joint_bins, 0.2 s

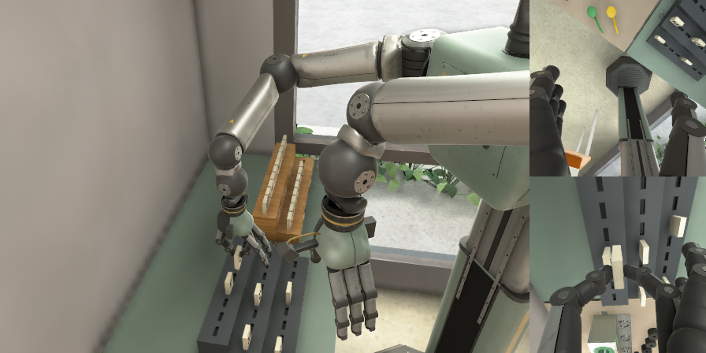R joints 79 37 -99 85 -74 -8 -13, 552 -228 981, 0 -1 -100, -87 49 0, 6, tips 0 -12 144, 23 80 144, 0 12 146, -23 81 144. L joints 135 30 -127 116 -63 29 -100, 478 164 1250, 0 0 -100, 0 -100 0, 126, tips 0 76 145, 23 -74 147, 0 -74 147, -23 -74 147. Torso joints 923. Base. Camera 712 567 1796, -24 -78 -58, -95 31 -2

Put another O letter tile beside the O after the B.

126 156 128 154 130 123 125 0 128 128 128 128 127 128 128 128 128 128 127 128 128 128 128 128 128 128 128 255 128 128 128 128 128 128 128 128 128 128 128 128 128 128 128 128
